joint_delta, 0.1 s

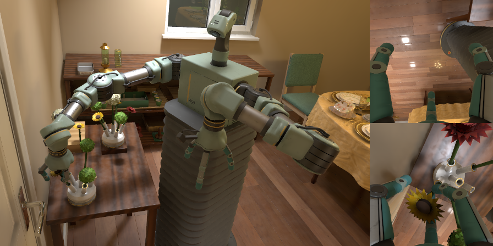R joints 85 11 -103 48 -126 107 30, 625 -178 156, -8 -23 -97, -90 44 -3, 31, tips 0 -50 147, 9 4 145, -9 4 145. L joints 103 62 -78 129 -118 131 -67, 354 282 378, 0 0 -100, 0 -100 0, 142, tips 0 82 147, 71 -41 147, -71 -41 147. Torso joints 442. Base. Camera 930 727 940, -62 -60 -50, -73 67 10

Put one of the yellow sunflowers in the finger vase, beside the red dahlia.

R500503500504500499501485t500500500i491499496m509500496 B500500500
